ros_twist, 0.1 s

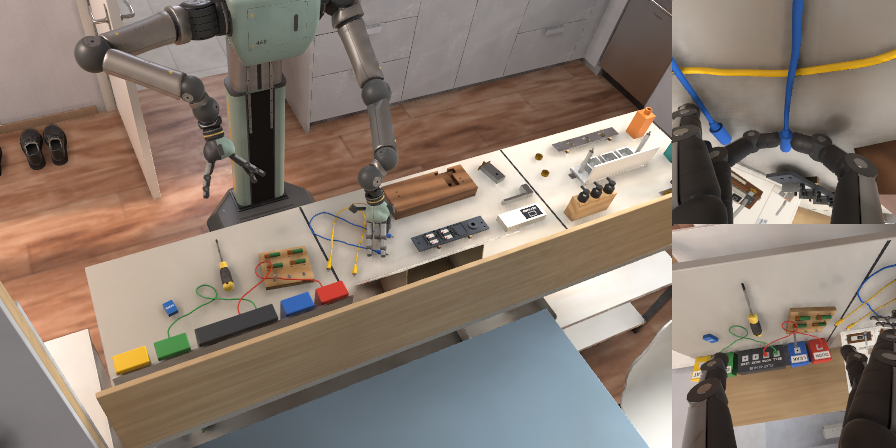R 516 -295 199, 62 7 -78, 1 100 9, 126, tips 0 -76 145, 23 102 130, 0 74 146, -23 101 130. L 727 154 4, 34 20 -92, -70 71 -10, 9, tips 0 16 129, 23 -94 136, 0 -11 130, -23 -92 138. Base. Camera 1737 -599 1558, -55 31 -77, 40 91 7

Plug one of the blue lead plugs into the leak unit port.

right_twist: {linear: {x: 0.000, y: 0.000, z: 0.000}, angular: {x: 0.00, y: 0.00, z: 0.00}}
right_gripper: {position: 0.126}
right_thumb: {thumb_x: 0.000, thumb_y: 0.000, thumb_z: 0.000}
right_index: {index_x: 0.000, index_y: 0.000, index_z: 0.000}
right_middle: {middle_x: 0.000, middle_y: 0.000, middle_z: 0.000}
right_ring: {ring_x: 0.000, ring_y: 0.000, ring_z: 0.000}
left_twist: {linear: {x: 0.002, y: -0.002, z: 0.072}, angular: {x: 0.00, y: 0.00, z: 0.00}}
left_gripper: {position: 0.000}
left_thumb: {thumb_x: 0.000, thumb_y: -0.050, thumb_z: -0.030}
left_index: {index_x: 0.000, index_y: 0.029, index_z: 0.015}
left_middle: {middle_x: 0.000, middle_y: 0.068, middle_z: -0.050}
left_ring: {ring_x: 0.000, ring_y: -0.014, ring_z: -0.013}
cmd_vel: {linear: {x: 0.000, y: 0.000}, angular: {z: 0.00}}
